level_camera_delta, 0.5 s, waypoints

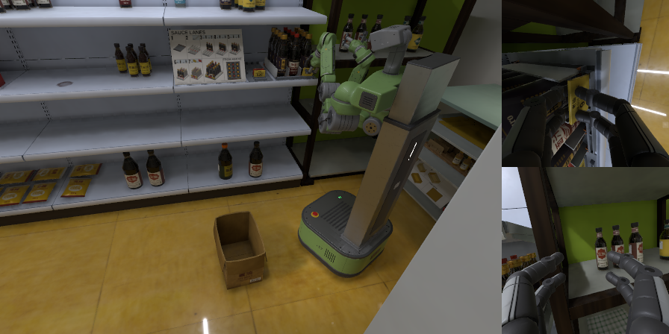R 597 334 1685, 0 -17 99, 99 12 2, 64, tips 18 -40 146, 18 40 147, -18 41 146, -18 -40 147. L 375 534 1705, -20 83 51, 9 54 -84, 0, tips 18 -8 138, 18 -22 147, -18 -22 148, -18 -7 134. Base. Camera 1489, 2 60 80, 100 -3 0

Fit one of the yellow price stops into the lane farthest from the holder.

R500500500500500500501t500500500i500500500m500500500r500500500 L497512499502500492501t500497498i500504498m500503498r500498499 B500500500
